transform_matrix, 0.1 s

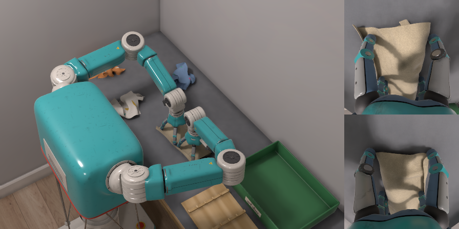R 429 -112 16, 8 0 -100, -72 70 -5, 126, tips 0 -73 123, 70 0 124, 0 72 123, -73 0 123. L 422 9 16, 9 -1 -100, 71 70 6, 126, tips 0 72 123, 72 0 124, 0 -72 123, -73 0 123. Base. Camera -270 -937 1484, 37 53 -76, 83 -55 2
right matrix: -0.694 -0.716 0.078 0.429 -0.718 0.696 0.003 -0.112 -0.057 -0.054 -0.997 0.016; gripper: 0.126; thumb: 0.000 -0.073 0.123; index: 0.070 0.000 0.124; middle: 0.000 0.072 0.123; ring: -0.073 0.000 0.123
left matrix: -0.700 0.709 0.090 0.422 0.711 0.703 -0.007 0.009 -0.068 0.059 -0.996 0.016; gripper: 0.126; thumb: 0.000 0.072 0.123; index: 0.072 0.000 0.124; middle: 0.000 -0.072 0.123; ring: -0.073 0.000 0.123
base: 0.000 0.000 0.000

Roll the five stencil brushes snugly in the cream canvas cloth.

right matrix: -0.700 -0.709 0.090 0.425 -0.711 0.703 0.017 -0.111 -0.075 -0.052 -0.996 0.013; thumb: 0.000 -0.074 0.123; index: 0.069 0.000 0.125; middle: 0.000 0.073 0.123
left matrix: -0.701 0.707 0.093 0.420 0.709 0.705 -0.011 0.009 -0.073 0.058 -0.996 0.016; thumb: 0.000 0.073 0.123; ring: -0.074 0.000 0.123
